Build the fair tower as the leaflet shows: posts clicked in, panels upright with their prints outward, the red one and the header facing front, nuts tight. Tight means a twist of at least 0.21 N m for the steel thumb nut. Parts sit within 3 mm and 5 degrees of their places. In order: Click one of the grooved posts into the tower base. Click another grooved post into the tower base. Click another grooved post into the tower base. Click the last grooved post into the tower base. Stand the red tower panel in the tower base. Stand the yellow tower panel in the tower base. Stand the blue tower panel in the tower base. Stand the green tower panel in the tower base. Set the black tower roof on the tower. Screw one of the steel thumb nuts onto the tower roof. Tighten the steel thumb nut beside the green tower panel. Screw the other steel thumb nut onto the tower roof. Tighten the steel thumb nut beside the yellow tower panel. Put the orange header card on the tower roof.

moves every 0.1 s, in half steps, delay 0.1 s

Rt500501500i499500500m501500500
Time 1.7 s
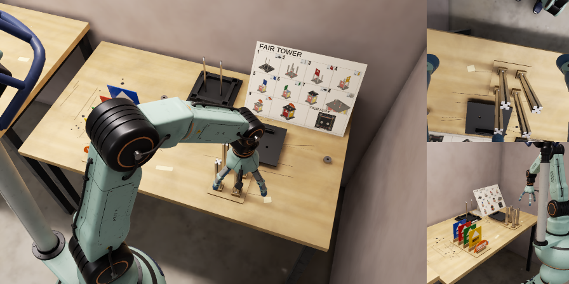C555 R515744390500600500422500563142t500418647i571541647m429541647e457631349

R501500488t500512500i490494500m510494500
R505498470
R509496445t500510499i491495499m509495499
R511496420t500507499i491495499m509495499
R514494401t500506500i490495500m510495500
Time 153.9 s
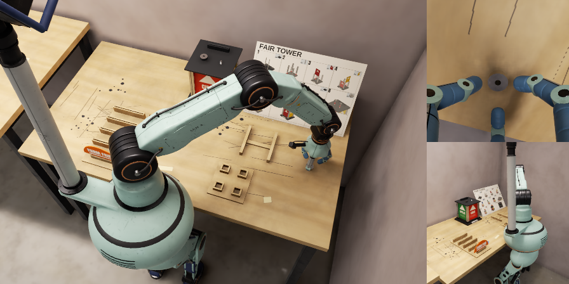C555 R584799438500600500547500588043t500470646i526515646m474515646e522678422

hold
R500516500
R498532501
R498534501
R500526500t500505500i496498500m505497500
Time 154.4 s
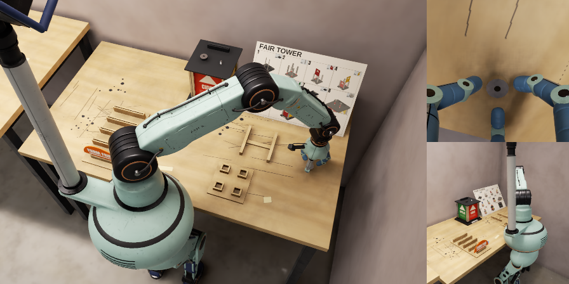C555 R584803438500600500547500589043t500470646i526515646m474515646e523680422

R502516500t500503499i497498499m503498499
R500512500t500514495i483490493m517490492
Rt500504501i497498501m504498501
Rt500501502m501500502
Rt500505498i492496497m508496497
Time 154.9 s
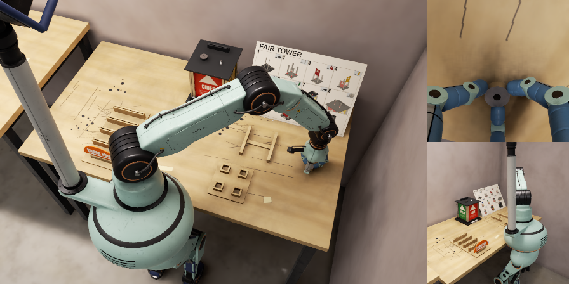C555 R584807438500600500547500589027t500477646i519511645m482510645e524683422

Rt500520489i475486484m524486483
Rt500522487i472484480m528484480
Rt500517491i478487486m522487486
Rt500519490i476486484m524486484
Rt500519489i475485483m525486483
R500496500t500520489i474485482m526485482
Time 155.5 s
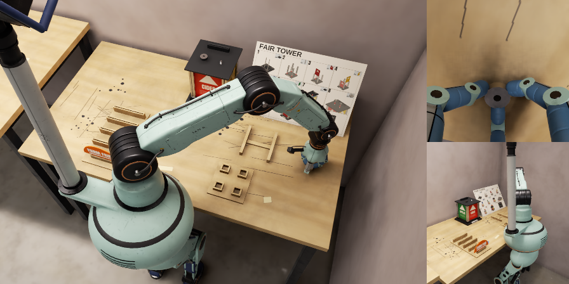C555 R584807438500600500547500589023t500480644i517510644m484509644e524683422

R500480500500498500500t500521488i473484481m527485481
R497460503500494500500i473484480m527484480
R488438514500486500500t500522488i472483480m528484480
R475418525500476500500t500523487i471483479m528483479
R458412543500462500500i471483478m529483478
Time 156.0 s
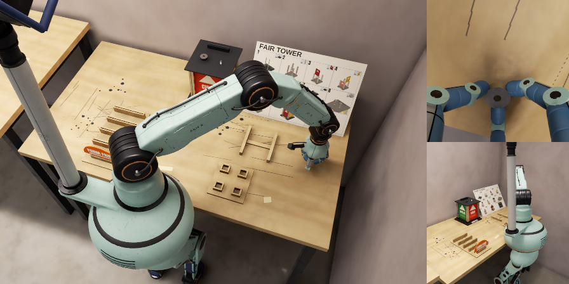C555 R583799439500600500542500591023t500480644i517510644m484509644e521677422

R442410558500450502500t500525485i469482476m531482476
R434418566500440502500t500527483i467480473m533481473
R434426568500436502500
R436432569500432502500i468480473
R435434571500428500500
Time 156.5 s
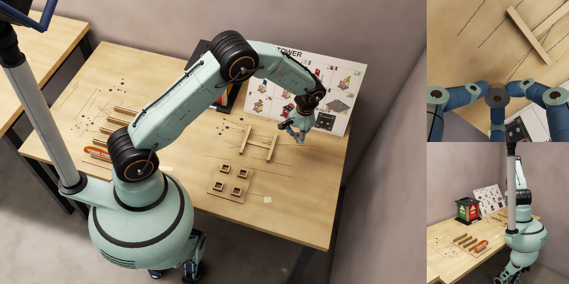C555 R566774456500600500488500599022t500480644i516510644m484509644e503654430

R433438570500426500500
R434440566500426502500
R436442567500422502500
R438444567500422502500
R438444569500422502500
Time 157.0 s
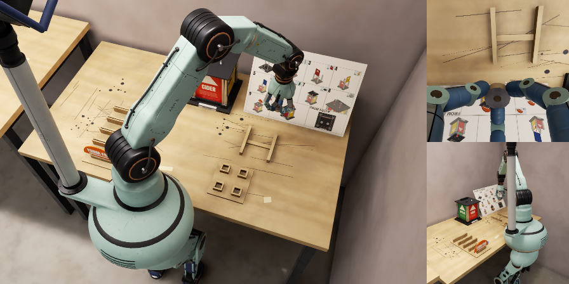C555 R550759473501600500431500572022t500480644i516510644m484509644e491646433

R438448569500424500500
R435450571500424500500
R433448572500424502500
R432450574500424502500
R430456575500428500500
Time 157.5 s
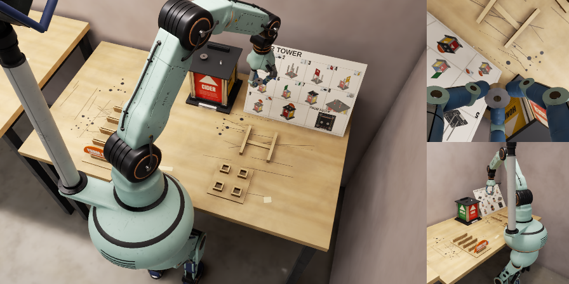C555 R531743494500600499400500500022t500480644i516510644m484509644e477640438

R427460581502430500500
R426468585501434502500
R422484590500440502500
R422502590500446500500
R434526576502456500500i468479473m534482473
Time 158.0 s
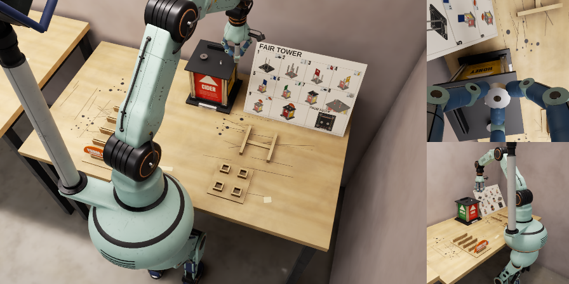C555 R510735517500600499420500441022t500480644i516510644m484509644e469643448

R453546556502470500500
R473550533502482500500
R491540512502492500500
R498520501
hold
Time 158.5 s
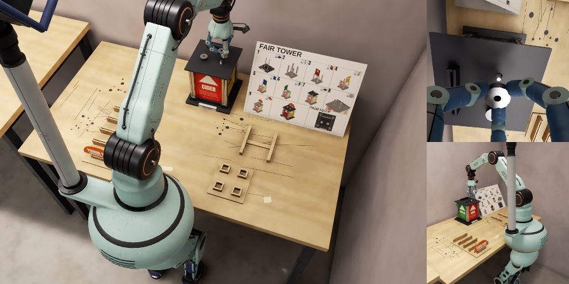C555 R501745528500600500434500425022t500480644i517509644m484510644e468649455

R500500500500500500500
hold
R500502500
R499512498
R497524495
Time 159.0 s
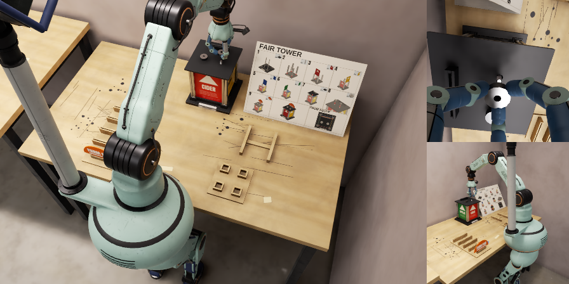C555 R501746528500600500434500425022t500480644i517509644m484510644e468649455

R497530497500498500500
R499528498
R500516500
R500504500
hold
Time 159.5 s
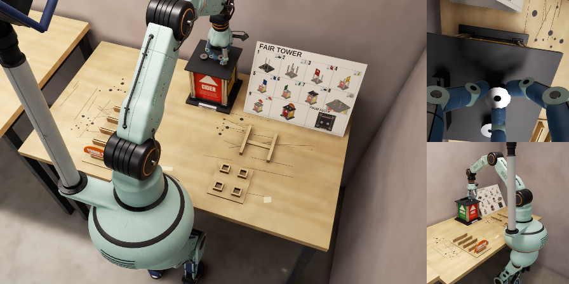C555 R501752527500600500435500424022t500480644i517509644m484510644e468651456

hold
R500500500t500526484i467481472m532480473
R500504500
R500508500
R500510500
R500510500
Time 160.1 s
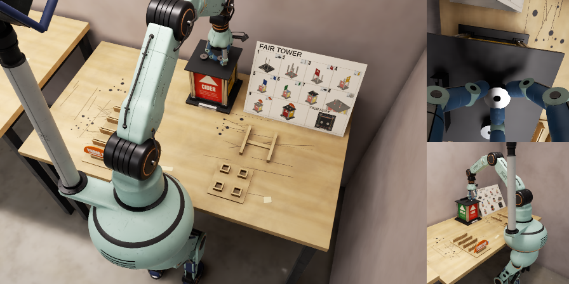C555 R501753527500600500435500424022t500480644i516510644m484509644e469651457

R500510500
R500508500
R500500500
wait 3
Ri468479473m534482473
hold
hold
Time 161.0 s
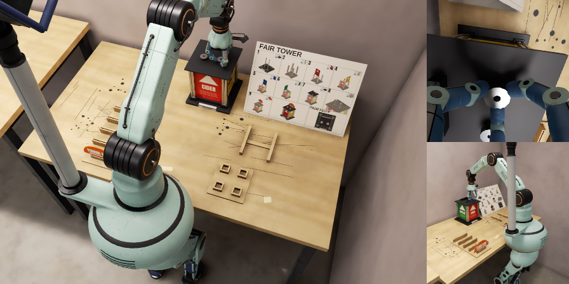C555 R501755528500600500435500424022t500480644i516510644m484509644e469652457

R498500500500532502500
R498500500500578502500
R500500500500608500500
R500500498500616500500
R500500498500618500500
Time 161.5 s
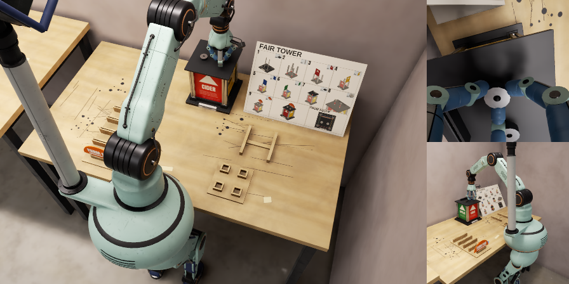C555 R500755528500600500406500465022t500480644i517508644m484510644e469652457

R500500498500618502500
R500500498500616502500
R499500498500616502500
R499500498500618502500
R499500498500618502500
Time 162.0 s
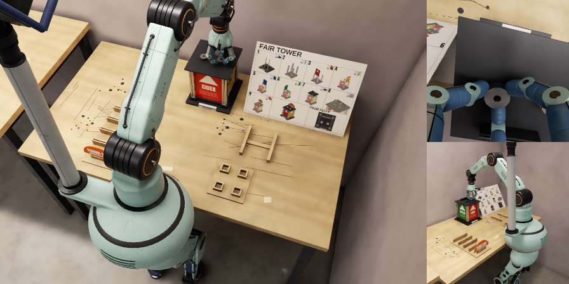C555 R501755528500600500427500568022t500480644i517509644m484510644e469652457

R499500498498618500500
R499500498500616500500
R499500498500618502500
R497500497500618502500
R497500497500618500500i467481473m532480473
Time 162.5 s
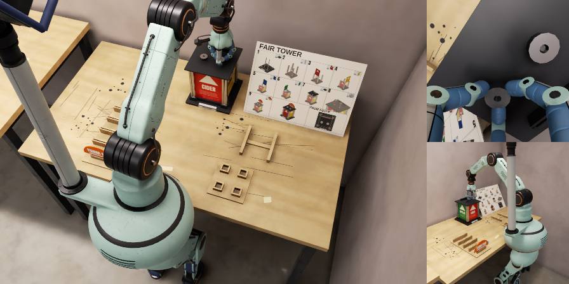C555 R501755528500600500539500592022t500480644i517509644m485510644e469652457

R497500497500616500500
R497500497500618500500
R497500497500618500500
R496500499500616500500
R496500499501618502500
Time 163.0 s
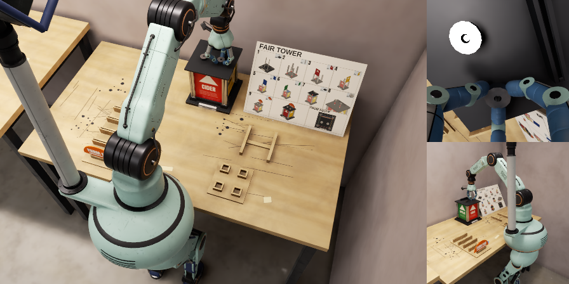C555 R501755528500600500600500506022t500481644i517509644m484510644e469652457

R496500499502618500500
R498500500500616500500
R498500500500616502500
R498500500500618502500t500525485i468482474m531480475
R498500500500618500500t500513494i483490490m516489490
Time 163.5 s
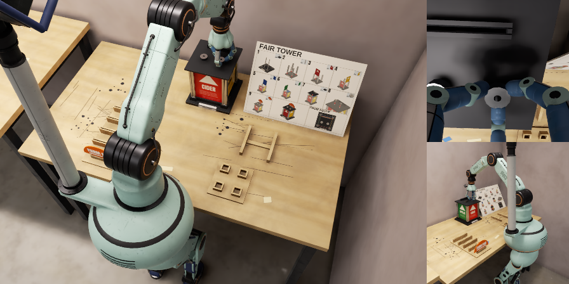C555 R501755527499600500551500414022t500480644i517509644m484510644e469652457

R498500500500618500500t500499500i500500501m501500500
R498500500500588500500t500498500i502501500m499502500
R500500500500538500500t500498500i502501500m498502500
hold
Ri500501500m499500500
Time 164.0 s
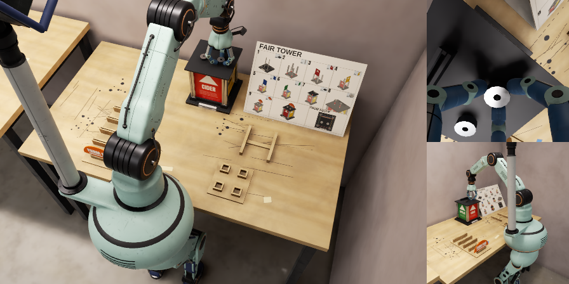C555 R500755527500600500481500402028t500477644i520510645m483511644e469651457

hold
R500500500500470500500
R500500500500422500500t500500499
R500500500500392500500
R500500500500382500500
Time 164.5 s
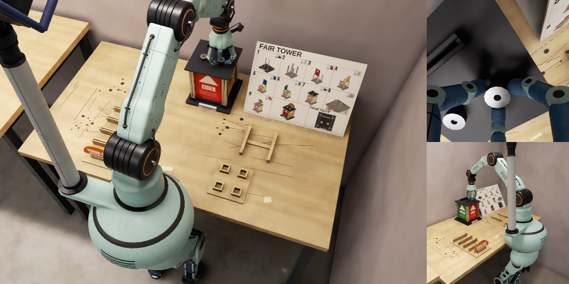C555 R501755527500600500529500404029t500476644i520511645m482511644e469652457

R500500502500382500500
R500500502500380498500t500501501
R500500500500382498500
R500498500500382500500t500501500
R500498500500384500500
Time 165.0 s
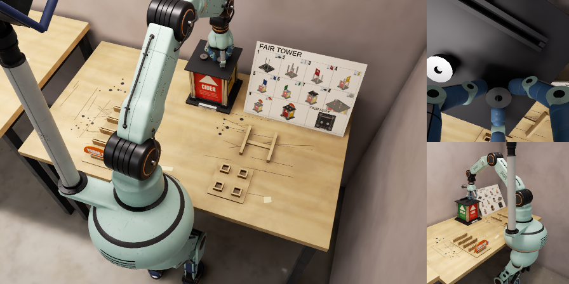C555 R501755527500600500597500474029t500477644i520511645m481511644e469652457

R500500500500382500500
R500500500500382500500
R500500500500382500500
R500500500500382500500
R500500500500382500500m502500499
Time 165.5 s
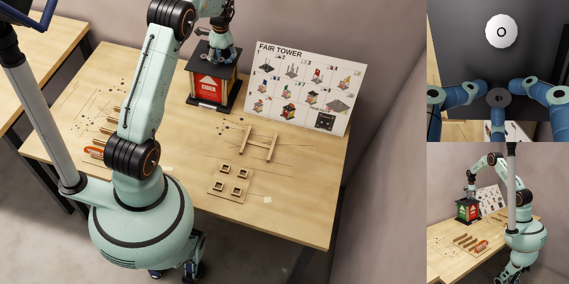C555 R501754527500600500565500576029t500478644i520511645m481511644e469651457

R500500502500382500500
R500500502500382500500
R498500500500384498500
R498500500500384498500
R500500500500382500500
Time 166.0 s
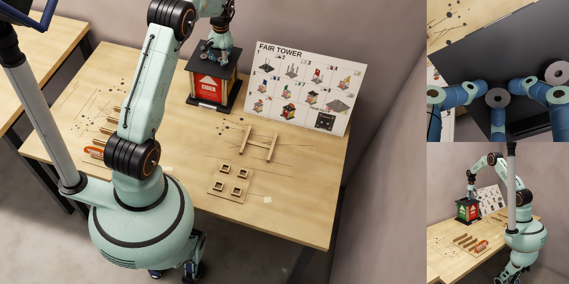C555 R501754528500600500461500592029t500478644i520511645m481511644e469652457

R500500500500380500500m503500499
R500500500500382500500
R498500500500380498500
R500500500500382498500
R500498500500382500500t500497502i502502502m496502503
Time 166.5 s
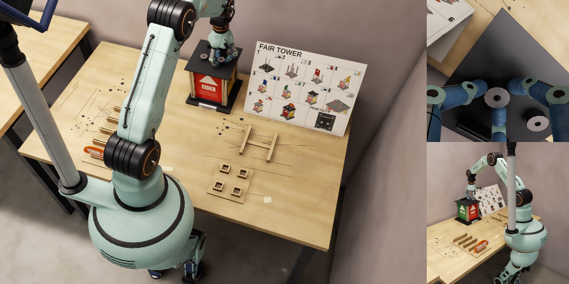C555 R500754528500600500400500504029t500477644i520511645m482512644e469652457

R500500500500384500500t500494503i499500502m494502503
R500500500500382498500
R500500500500414498500i497498501
R500500500500458500500t500508497i491495496m510494496
Rt500522490i476486484m527484485
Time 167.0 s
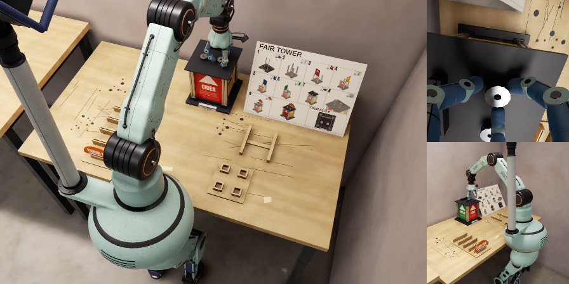C555 R500754528500600500439500421033t500473646i519511647m478513646e469652457

Rt500532482i464479470m538478471
Rt500528484i464479469m534480472
R500498500500532500500t500522489i470483478m528484480
R500498500500580500500t500520490i471484480m525485483
R500498500500608500500t500518491i473486482m523485484
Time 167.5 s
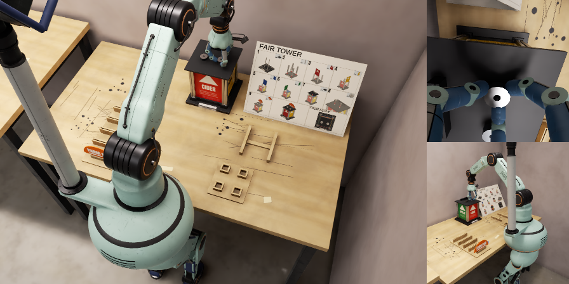C555 R500755528500600500419500441023t500480644i517509645m485510644e469652457

R500498500500618500500t500522488i470484477m527483480
R500498500500618500500t500525486i467482473m530482476
R500498500500618500500t500528483i464480469m534480471
R500498498500618502500
R500498498500620502500
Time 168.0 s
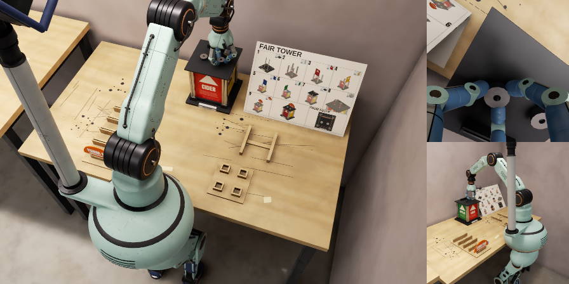C555 R500755528500600500411500546022t500480644i516509645m484509644e469652457

R500498498500620500500i465480470
R500498498500618500500
R500498498500618502500
R499498498500620502500
R499498498500618500500
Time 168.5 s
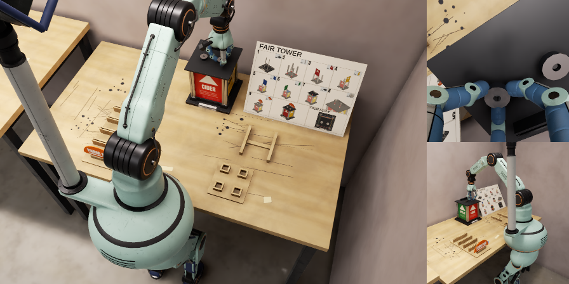C555 R501755528500600500492500600022t500480644i516510645m484510644e469652457

R499498498500620500500
R499498498500618500500
R499498498500618502500
R499498498500618502500
R497498497500618500500
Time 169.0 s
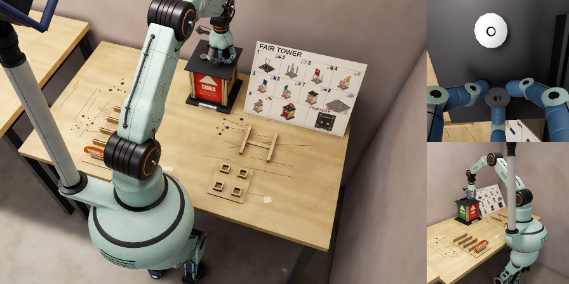C555 R501755528500600500592501540022t500480644i516510645m484510644e469652457

R496498499500618500500
R496498499500620500500
R498496500500620500500
R498498500500620500500
R498498500500620500500
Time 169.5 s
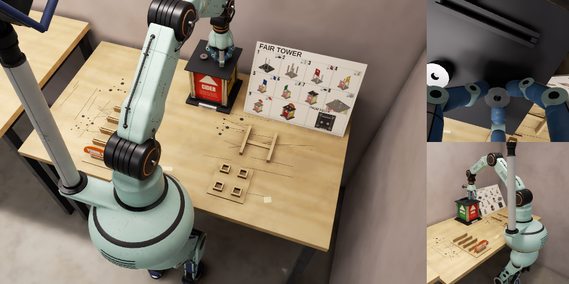C555 R501755528500600499576500435022t500480644i516510645m484510644e469652457

R498498500500618500500t500525485i466481472m533481473
R498498501500618500500t500513494i481490489m518490490
R498496501500616500500t500499500i500500501m500500501
R498498500500590500500t500498500i502501500m498501500
R500498500500542500500t500497500m497501500
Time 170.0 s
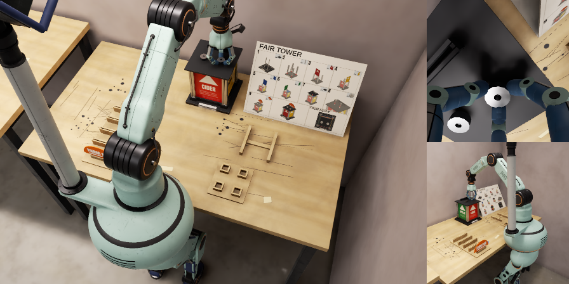C555 R501755528500600500489499401026t500479644i518510646m484511645e469652457

Ri500501499m498500499
R500500500
Rt500501500
R500500500500468500500
R500500500500420500500
R500500500500390500500
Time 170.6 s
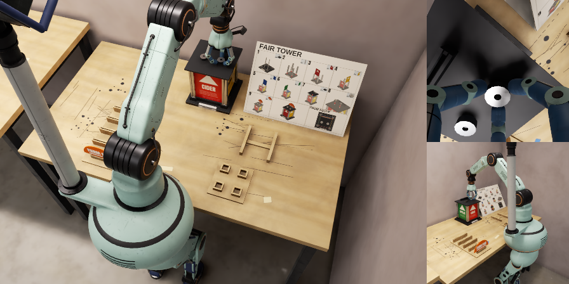C555 R501754528500600500497500400029t500477644i519511645m481511644e469652457

R500500500500382500500
R500500500502384500500
R500500500502382500500
R500500500500382500500
R500500500500382500500
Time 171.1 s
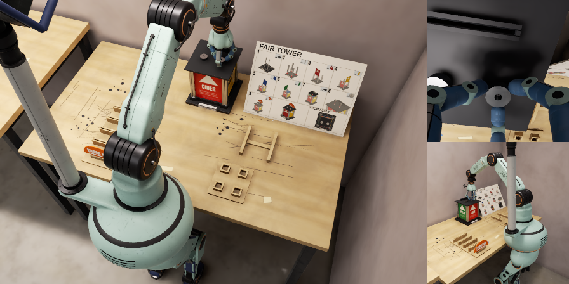C555 R501754528500600500588500452029t500477644i519512645m481511644e469652457

R500500500500380500500
R500500500500380500500
R500500500500380500500
R500500500500380500500
R500500500500382500500
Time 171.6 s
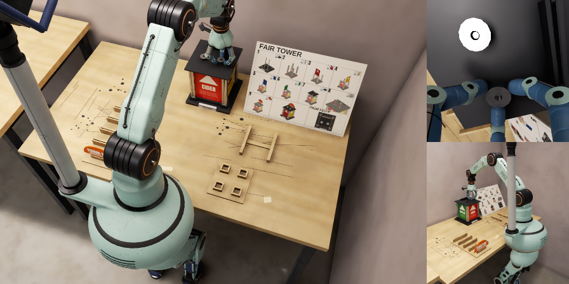C555 R501755528500600500580501559029t500478644i519512645m481511644e469652457

R498500500500384500500
R498500500500384500500
R500500500500380500500
R500500500500380500500
R500500500500382500500m502500500
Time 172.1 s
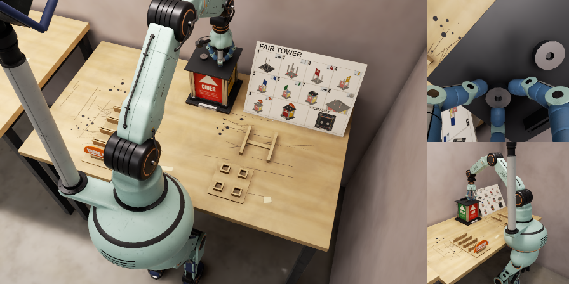C555 R501755527500600500482500598029t500478644i519512645m480511644e469652457

R500500500500382500500
R500500500500382500500m502500500
R500500500500382500500
R500500500500382500500
R500500500500380498500m502500499
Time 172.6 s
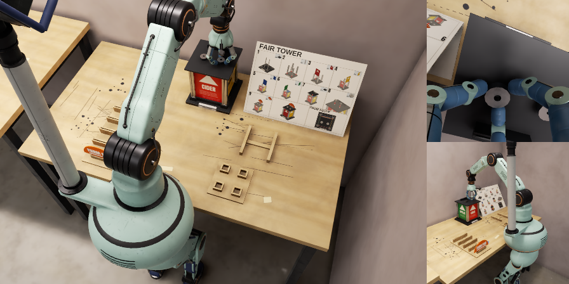C555 R501755528499600499407500538029t500477644i519512645m481512645e469652457

R500500500502380499500t500498501i502501501m498501501
R498500500500384500500t500500502i498499501m496501502
R500500500500382500500t500495502
R500500500500414500500t500498501i500499500m499500501
R500500500500460500500t500513495i483490491m519489491
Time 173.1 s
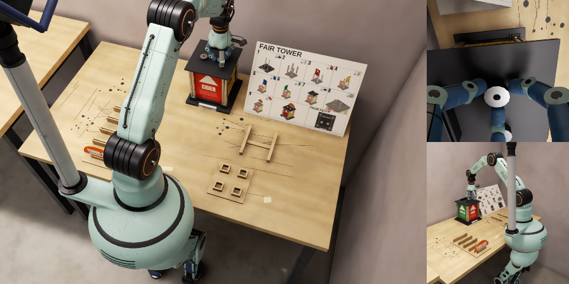C555 R501755528500600500432500427032t500475646i519512646m478513646e469652457

Rt500528486i469481477m533481478
Rt500532480i462478467m537478468
Rt500527484i466480472m532481475
R500498500500532500500t500521489i472484480m526485483
R500498500500580500500t500518491i474485483m523486485
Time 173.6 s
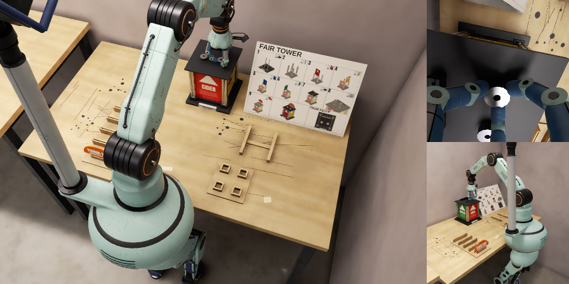C555 R501755528500600500439500421022t500480644i516510645m484509644e469652457

R500498500500610500500
R500498500500618500500t500522489i471483479m527484481
R500498500500618500500t500525486i468481475m530483477
R500498500500620500500t500527483i466480471m533481473
R500498500500618500500t500527484i466480472m532481474
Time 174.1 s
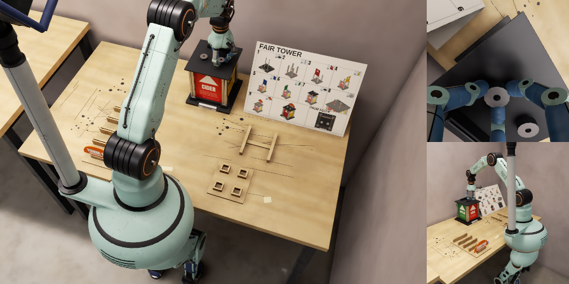C555 R500755528500600500401500515022t500480645i516510645m484509644e469652457

R500498498500618500500i467480473m532482475
R500498498500620500500t500526485
R500498498500620502500
R500498498500620502500
R500498498500618500500
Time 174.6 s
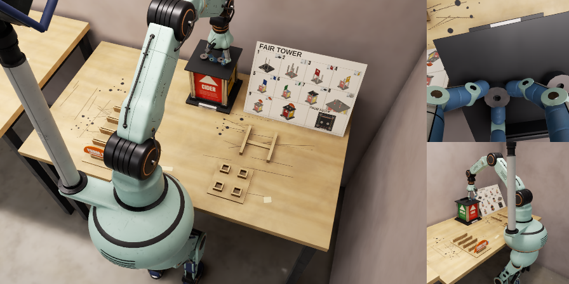C555 R501755528500600500460500592022t500480644i516510645m484510644e469652457

R499498498500616500500
R499498498500618500500
R499498498500618500500
R499498498500618500500
R499498498500620502500
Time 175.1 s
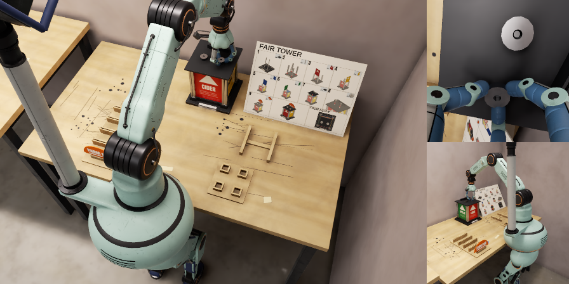C555 R501755528500600500565500576022t500480644i516510645m484510644e469652457

R499498498500618502500
R499498498500620500500
R496498499500618500500
R496498499500618500500t500525485i467481473m531481476
R498498500500618500500
